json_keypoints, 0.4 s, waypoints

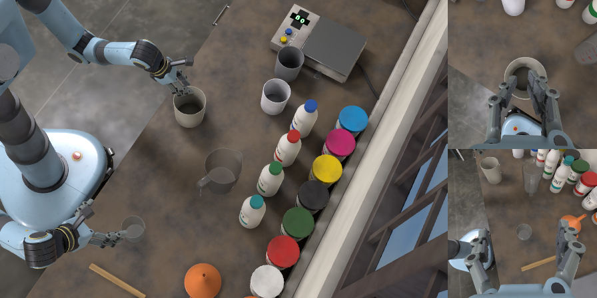R 573 -181 308, 22 71 -67, 96 -28 1, 104. L 512 329 179, 46 27 -85, 50 -87 -1, 21. Camera 947 -414 1720, -14 37 -92, 87 49 7
{"right": {"points": [547.5, -266.2, 388.0, 513.9, -163.2, 307.3, 632.9, -198.1, 308.6]}, "left": {"points": [457.0, 297.0, 280.2, 522.2, 311.8, 178.5, 502.1, 346.9, 178.8]}}

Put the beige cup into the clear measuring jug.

{"right": {"points": [547.6, -266.2, 387.5, 514.0, -163.3, 306.8, 633.0, -198.1, 308.1]}, "left": {"points": [469.9, 300.8, 234.1, 535.1, 315.5, 132.4, 515.0, 350.7, 132.6]}}
